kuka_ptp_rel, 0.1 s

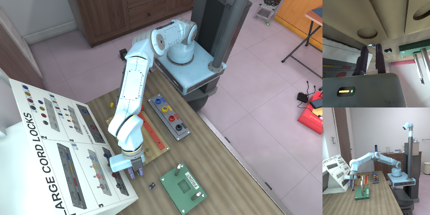R joints -25 60 36 46 -33 66 -50, 629 502 17, 11 47 -88, -97 23 1, 19. Torso joints 278. Base. Camera 682 671 695, -32 -43 -85, -83 55 4

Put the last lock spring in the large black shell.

GRIP(7.0)
